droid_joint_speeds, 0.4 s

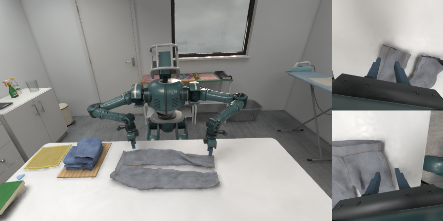R joints 65 67 -76 136 78 -89 -28, 310 -231 68, 0 3 -100, -100 -10 0, 40. L joints 93 62 -104 115 87 -80 -42, 404 272 70, -1 0 -100, 100 -8 -1, 38. Torso joints 295. Base. Camera 1217 28 803, -89 -2 -46, -1 100 -4

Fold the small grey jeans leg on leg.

[-0.08, -0.02, -0.06, 0.01, -0.13, 0.01, 0.22, 0.64, -0.07, 0.01, -0.03, -0.02, -0.07, 0.07, -0.14, 0.66, 0.000, 0.000, 0.000, 0.000]
